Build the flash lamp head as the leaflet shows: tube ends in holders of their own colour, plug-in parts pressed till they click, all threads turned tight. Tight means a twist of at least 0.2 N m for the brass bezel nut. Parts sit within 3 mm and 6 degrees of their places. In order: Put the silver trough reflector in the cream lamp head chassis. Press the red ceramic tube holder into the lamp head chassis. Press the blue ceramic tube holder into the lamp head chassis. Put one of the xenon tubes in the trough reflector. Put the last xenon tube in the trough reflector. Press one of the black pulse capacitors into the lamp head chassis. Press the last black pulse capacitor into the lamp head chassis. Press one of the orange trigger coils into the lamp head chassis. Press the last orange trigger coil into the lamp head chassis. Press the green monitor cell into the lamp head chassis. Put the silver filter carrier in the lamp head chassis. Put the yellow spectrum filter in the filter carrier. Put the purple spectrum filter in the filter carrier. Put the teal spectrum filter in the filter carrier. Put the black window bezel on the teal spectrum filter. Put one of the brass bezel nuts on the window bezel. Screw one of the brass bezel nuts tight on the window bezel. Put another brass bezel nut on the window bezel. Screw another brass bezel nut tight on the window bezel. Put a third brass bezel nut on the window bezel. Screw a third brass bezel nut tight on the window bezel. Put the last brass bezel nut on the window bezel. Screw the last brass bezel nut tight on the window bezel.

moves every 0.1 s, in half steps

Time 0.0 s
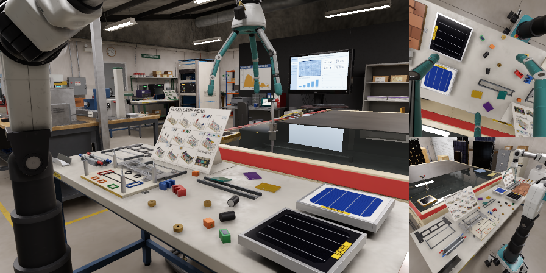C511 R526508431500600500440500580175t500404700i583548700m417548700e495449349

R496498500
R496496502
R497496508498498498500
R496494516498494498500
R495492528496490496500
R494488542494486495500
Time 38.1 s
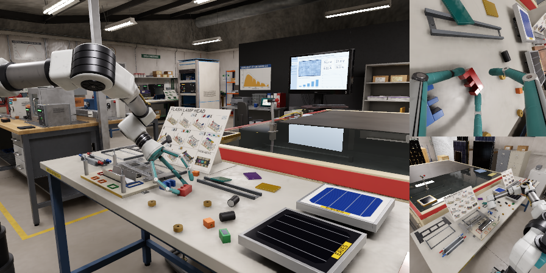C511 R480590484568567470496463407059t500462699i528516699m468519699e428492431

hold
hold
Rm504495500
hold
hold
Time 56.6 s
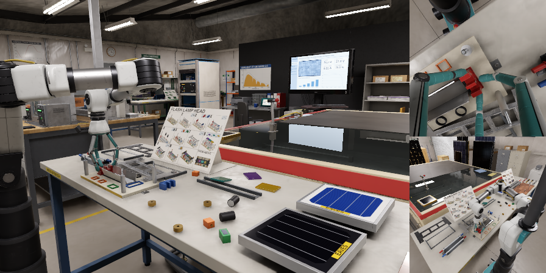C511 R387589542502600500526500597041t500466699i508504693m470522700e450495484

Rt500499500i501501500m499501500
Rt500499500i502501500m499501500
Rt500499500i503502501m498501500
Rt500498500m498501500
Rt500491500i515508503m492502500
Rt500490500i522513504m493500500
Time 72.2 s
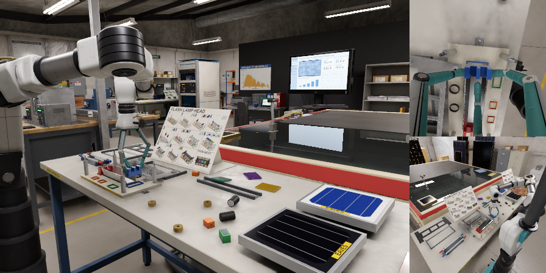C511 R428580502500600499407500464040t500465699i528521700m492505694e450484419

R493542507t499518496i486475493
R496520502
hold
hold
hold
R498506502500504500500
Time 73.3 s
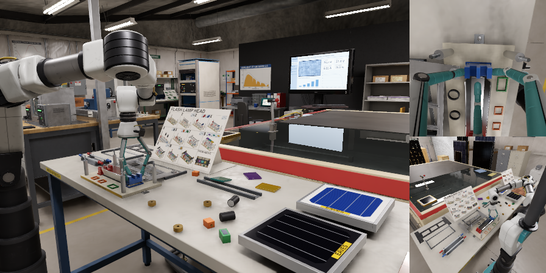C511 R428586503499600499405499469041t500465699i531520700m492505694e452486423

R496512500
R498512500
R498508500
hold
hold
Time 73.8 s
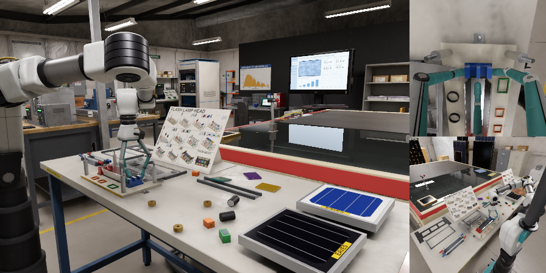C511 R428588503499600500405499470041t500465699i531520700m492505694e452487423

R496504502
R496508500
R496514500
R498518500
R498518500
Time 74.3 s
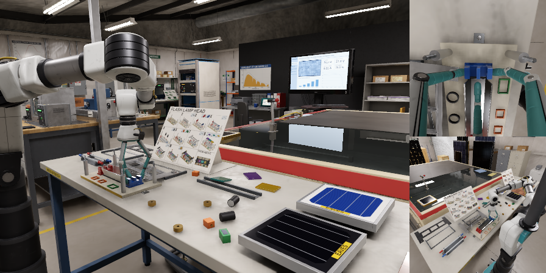C511 R428589503500600500405499470041t500466698i531520699m492505694e452487424

hold
R498508500
R498498500i477484495
R498492500
R496488500
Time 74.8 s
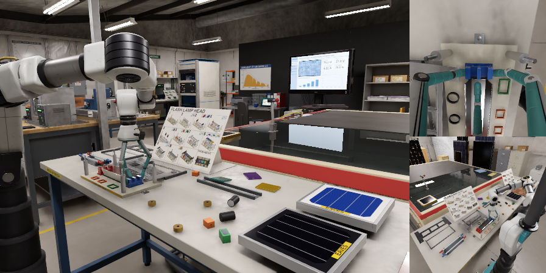C511 R428589503500600499405499470040t500467698i530522699m492505694e452487424

hold
Ri479480494
R494492499
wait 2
Rt500508498i489490497
Rt500501500i500501500
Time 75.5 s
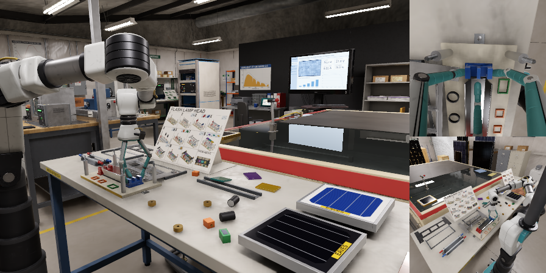C511 R428588503499600500405499469041t500465699i530522699m492505694e452487423

Rt500499500i501501500m499501500
Rt500499500i501501500m498501500
Rt500499500i502501500m497502500
Rt500498500i503501500m497502500
Rt500492500i508502500m486508503
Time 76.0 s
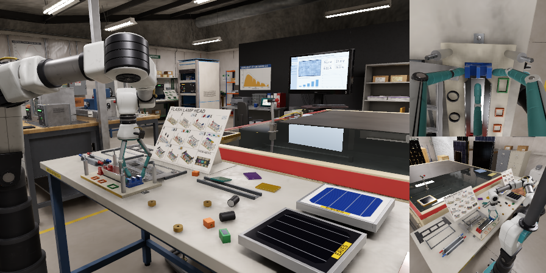C511 R428588503499600500405499470047t500462699i532524700m489506694e452487423

Rt500490500i506500500m479512504
Rt500493500i504499500m479512504
Rt500500501i499497500m486508503
Rt500504501i499498500
Rt500504500m497502501
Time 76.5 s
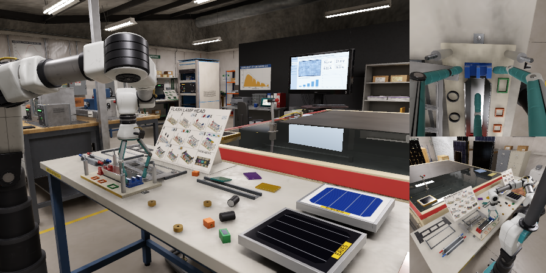C511 R428588503499600500405499470072t500456700i537522700m465520699e452487423

hold
hold
R496478502
R493456507500498500500t500503500i498498500m502498500
R484432523500496500500t500508500i493495500m507496500
R470420543498494502500t500512500i490494500m510494500e502458538
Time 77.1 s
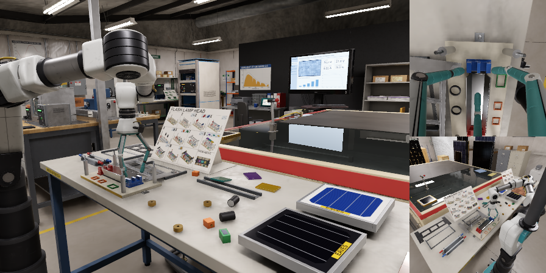C511 R427581505499600500405499469062t500463699i533519700m468518700e451485423

R450420575496490504500t500512500i489494500m511494500
R434428602496486504500t500512500i489494500m511494500
R420442621495482506500t500502500i496498499m504498499
R413454630495482506500t500507498i490494497m510494497e500464661
R410464634495480506500t500502500i497498500m502499500
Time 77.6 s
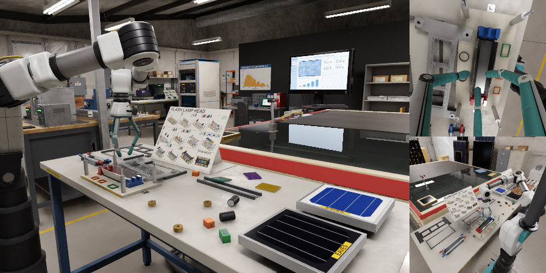C511 R413569525496600496409495459031t500477698i519511698m482510698e453476447

R408470636497480506500t500506499i493496499m507496499
R408476636497480506500t500498502i502501502m498501502
R408480636497482508500t500502500i497498500m503498500
R408486636497482508500t500499501i503502501m497502501
R408488638497482508500e445508645
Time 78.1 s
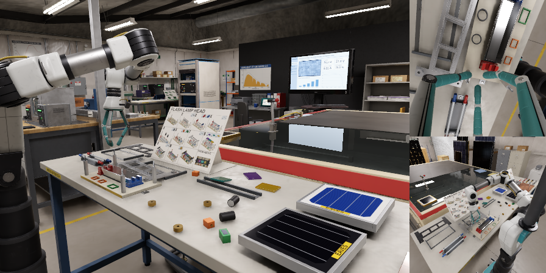C511 R395565552493599492415489448028t500478699i518510699m483510699e447474481

R406492635497480508500
R406494635499480506500
R406498635499480506500
R406502635499480508500m499500500
R408508636499480508500
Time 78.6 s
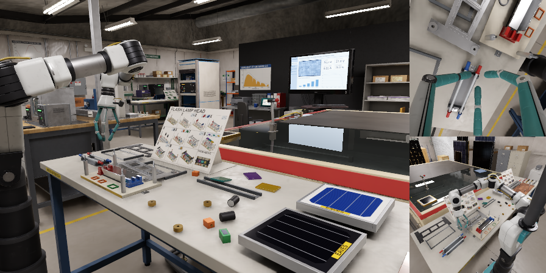C511 R379564576489599488423484438031t500478700i519511699m481511699e431478509

R409516632499482508500
R416526616499484506500
R428536595500486504500
R450542563
R468544535502494502500
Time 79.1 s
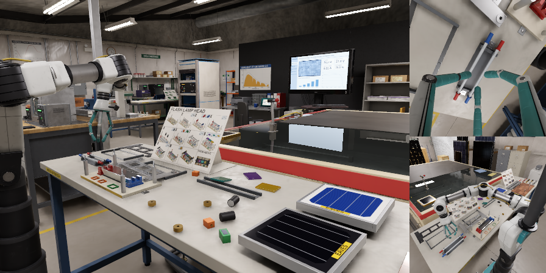C511 R362571599487598485432480430032t500478700i519511699m480511699e412487529

R484532515
R494518503
hold
hold
hold
hold
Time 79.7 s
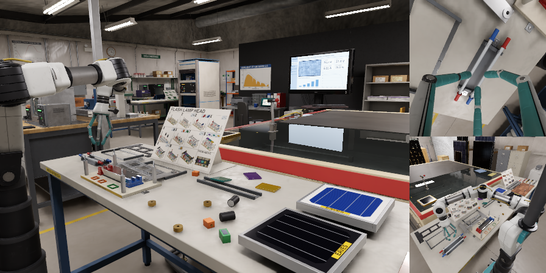C511 R361574600486598486432480429032t500478700i519511699m480511699e410490531

hold
R498498498
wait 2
R498510498
R496522498
R494544497
R492558497
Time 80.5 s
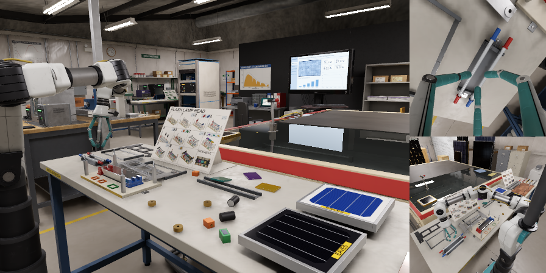C511 R361578600486598486432480429032t500478700i519511699m480511699e410492531

R490570497
R492570497500502498500
R492560497
R494544495
R496526498
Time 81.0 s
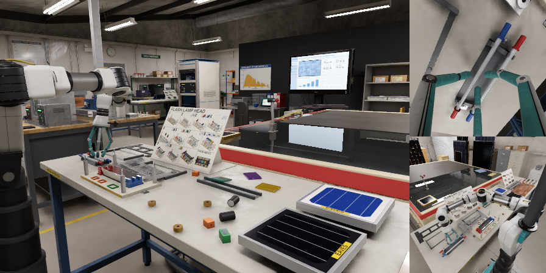C511 R360590599486598485432480430032t500478700i519511699m480511699e409499532

hold
hold
Rt500503500i498499500m502499500
Rt500505500i493496500m507496500
Rt500505500i491495500m509495500
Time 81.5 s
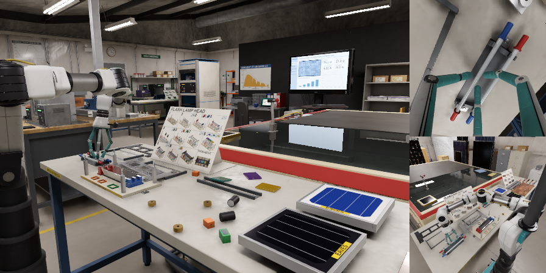C511 R360591599486598486432480430023t500482700i515509699m484509699e409500532

Rt500505500i496497500m504498500
Rt500505500i497498500m503498500
R498498498t500504499i496498499m504498499
Rt500504498i494496498m506496498
Rt500504498i494496498m506496498
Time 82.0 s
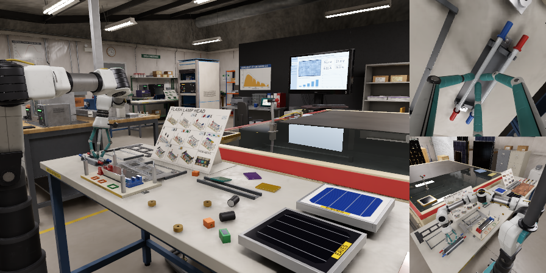C511 R360591599486598486432480430011t500486699i509506699m491506699e409500532

Rt500504499
hold
Ri498498499m502498499
Rm502498499
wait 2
R498482500
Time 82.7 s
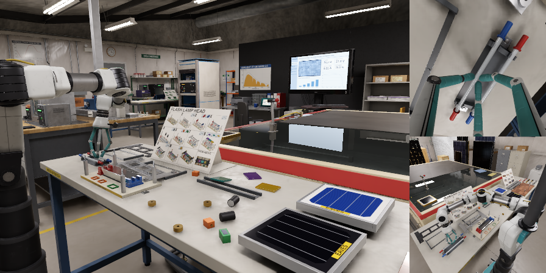C511 R360591599486598486432480430009t500486699i507506698m492506698e409500532

R500466498
R501444486
R503430468
R504428440
R506436414
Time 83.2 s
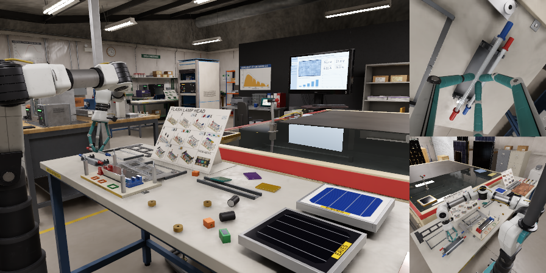C511 R360582596487598486432481430009t500486699i507506698m492506698e413493529

R508450394
R513462385
R518472381e572458425
R522478380e570464421
R528484380
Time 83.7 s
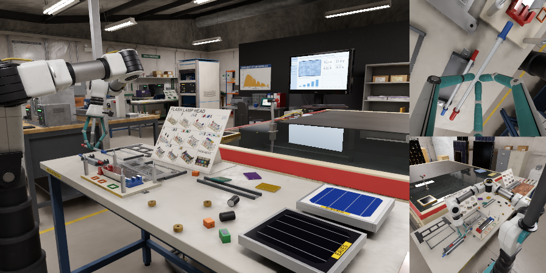C511 R364574574487598487432481430009t500486699i507506698m492506698e428483515

R534488381
R542492384
R549496386
R557498391
R563500396
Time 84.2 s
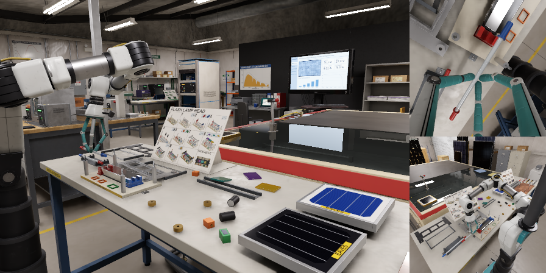C511 R373573551486598487432481430009t500486699i507506698m492506698e441480497

R568502400
R572504405
R577506409
R583508412e536504377
R588510418
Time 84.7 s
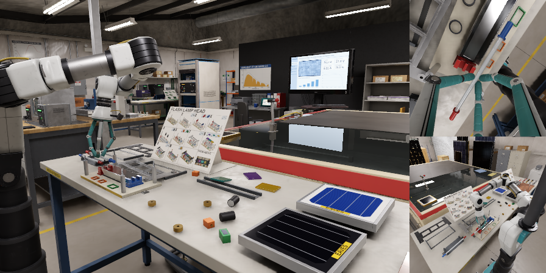C511 R389574531486598486432481430009t500486699i507506698m492506698e451481473

R590512424
R587518432
R580522442
R561526456
R539526472
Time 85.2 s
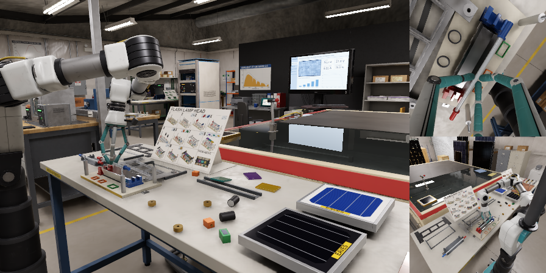C511 R406578518486598486432480430009t500486699i507506698m492506698e455484452

R517518486
hold
R500502500
hold
hold
hold
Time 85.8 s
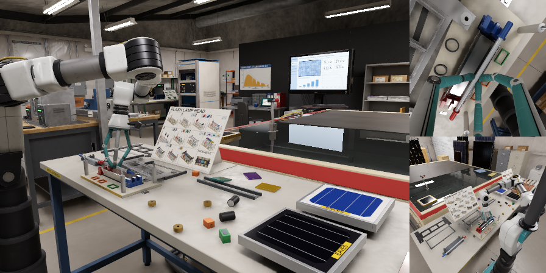C511 R409581516486598486432480430009t500486699i507506698m492506698e455485450

hold
R496498504
hold
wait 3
R498506500
R498514500
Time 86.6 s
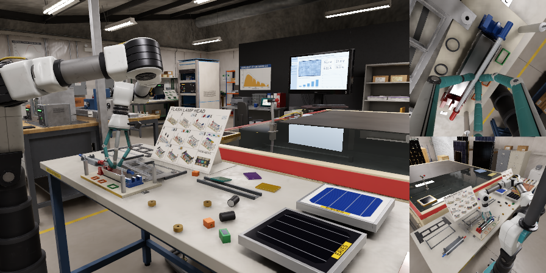C511 R409581517487598486432480430009t500486699i507506698m492506698e455485450

R498524500502500500500
R498528500
R498524500
R498518500
hold
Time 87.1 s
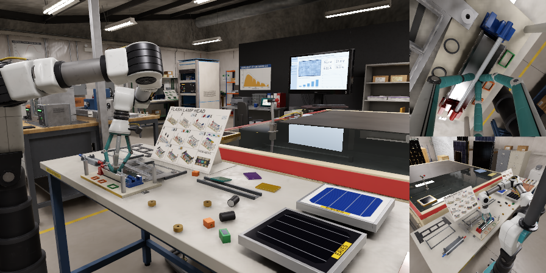C511 R409586517486598487432481430009t500486699i507506698m492506698e456488450

R496504502
hold
hold
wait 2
R498498502t500502499i500499500m500499500
R500496502t500499500i504501501m496501501e498492498
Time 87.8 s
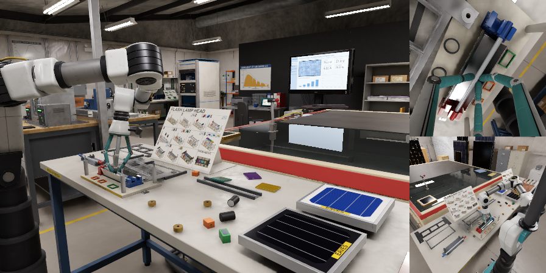C511 R409587517486598487432481430009t500486699i508506698m492506698e456489451

R500494502t500498500i506502501m494502501e498496498
R500492502i506502501m494502501e498494496
R498490502i505502501m495501501
Ri502501500m498500500
hold
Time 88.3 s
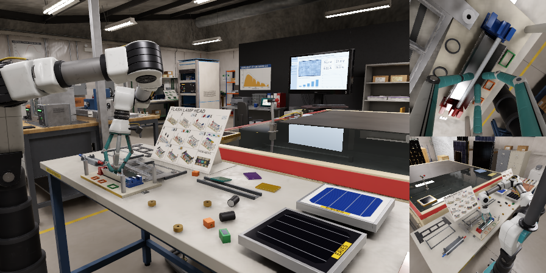C511 R409585517486598487432481430020t500484699i514508700m486508700e455487451

Rm501500500
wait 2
R496480504
R493462513t500496500i502501500m497502500
R478444536t500493500i505503500m494503500
R460438562
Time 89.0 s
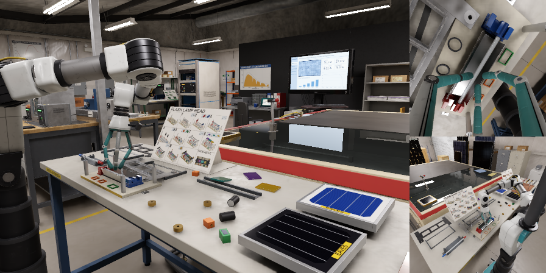C511 R408581519486598487432481430025t500481699i516509699m484509700e455485452

R439440590
R423446611e478470622
R412454622e466472639
R407462627
R405468627500498500500
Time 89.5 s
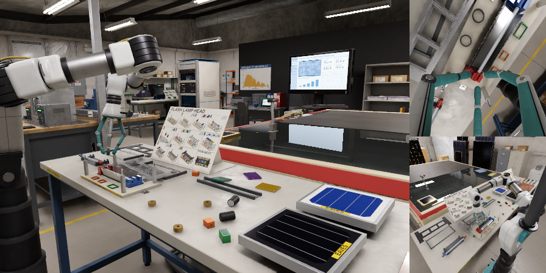C511 R394571540487598486432481430032t500477699i519511699m481511700e450479477

R405472629
R403476627
R403480629
R401484627
R403490629
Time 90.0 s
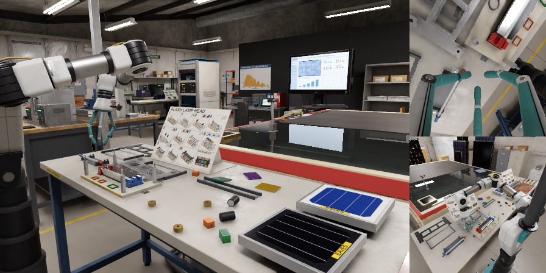C511 R375566565487598485432480429032t500477699i519511699m481511700e436479505

R401496627
R405504623
R413516608
R427528587502500500500
R450538555
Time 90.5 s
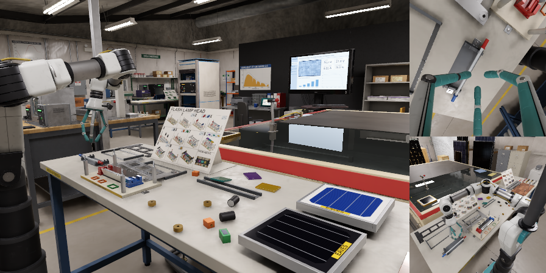C511 R357568588486598485432480429032t500477699i519511699m481511700e416483526

R471542529e467526529
R487532511e487516513
Re493504505
R496504500
hold
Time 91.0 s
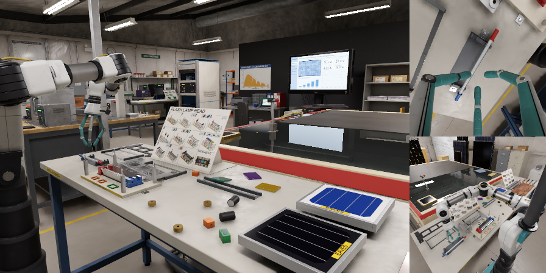C511 R354574592486598485433480429032t500477699i519511699m481511700e412486529

hold
hold
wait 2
R500500496
hold
hold
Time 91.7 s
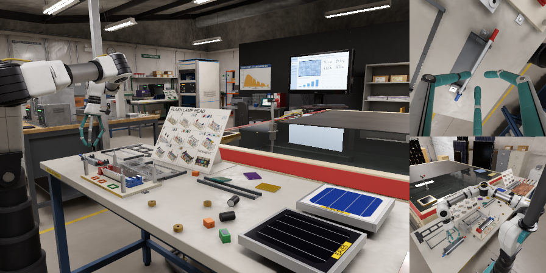C511 R354574592486598486432480429032t500477699i519511699m481511700e412486529

hold
hold
R496510500
R496522500
R492542499
